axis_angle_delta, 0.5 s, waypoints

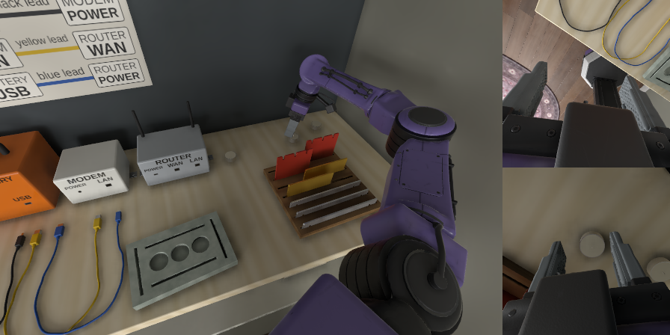R 519 -611 55, 18 10 -98, 46 -89 0, 58. L 510 296 334, 0 0 -100, 0 -100 0, 94. Base. Head -42 46. Camera 110 -55 556, 52 -46 -72, -67 -74 0

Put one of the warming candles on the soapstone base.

right position: -0.5 -0.9 -1.7; rotation: -0.99 0.12 0.03 0.2
left position: 0.0 0.1 0.0
base: 0.0 0.0 0.0
head: 1.0 -0.2
